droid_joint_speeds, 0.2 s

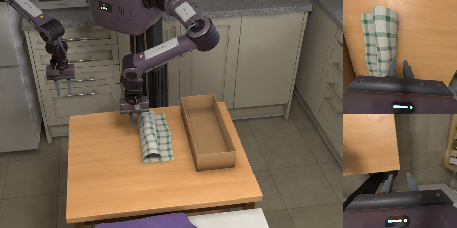R joints 95 34 -115 118 -68 -7 -44, 370 -113 152, 0 0 -100, 58 -81 0, 36. L joints 88 54 -120 118 -61 -16 5, 355 223 94, 0 0 -100, 58 -81 0, 18. Torso joints 869. Base. Camera 1571 1046 1265, -70 -38 -61, -48 88 0

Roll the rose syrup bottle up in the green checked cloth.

[0.00, -0.01, 0.00, -0.01, 0.00, 0.00, 0.00, 0.67, -0.24, -0.25, -0.01, -0.31, 0.20, -0.07, -0.06, 0.84, 0.000, 0.000, 0.000, 0.00]
